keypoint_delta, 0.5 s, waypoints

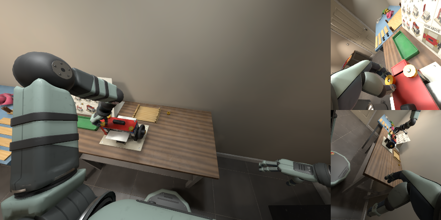R 429 497 93, 0 100 0, -81 0 58, 79, tips 13 -7 104, 20 85 106, 5 85 105, -9 34 55. L -361 529 360, -1 100 0, 98 1 17, 20, tips 13 -23 104, 20 -55 106, 5 -55 105, -9 -36 47. Base. Camera 686, 0 75 66, 100 0 0

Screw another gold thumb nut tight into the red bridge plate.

R499500501504500497497500502t500500500i499500500m500501500r500500500 L501502499484500485516500520t502479493i498513496m500509497r500500500 B500499500
